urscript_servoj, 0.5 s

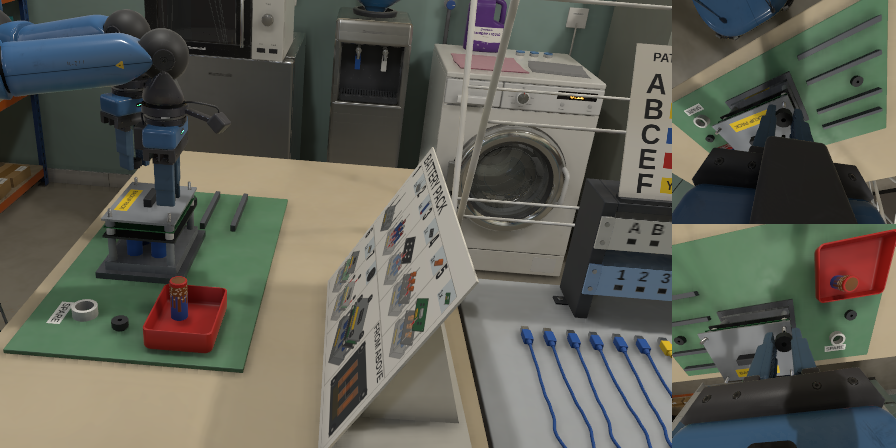R joints -17 27 70 0 -97 -165, 572 -63 962, 0 0 -100, 3 -100 0, 24. L joints -20 10 94 0 -104 165, 473 74 962, 0 0 -100, 57 82 -1, 24. Torso joints 830. Base. Camera 863 -1061 1414, -2 90 -43, 100 5 7
servoj([-0.2995, 0.4640, 1.2206, 0.0027, -1.6861, -2.8759]) # right
rq_move(190) # right
servoj([-0.3428, 0.1788, 1.6380, 0.0050, -1.8188, 2.8783]) # left
rq_move(190) # left
set_torso([0.830])
set_base([0.000, 0.000, 0.0000])

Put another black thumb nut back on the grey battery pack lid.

servoj([-0.2986, 0.4673, 1.1351, 0.0024, -1.6004, -2.8767]) # right
rq_move(255) # right
servoj([-0.3423, 0.1714, 1.5656, 0.0049, -1.7357, 2.8770]) # left
rq_move(254) # left
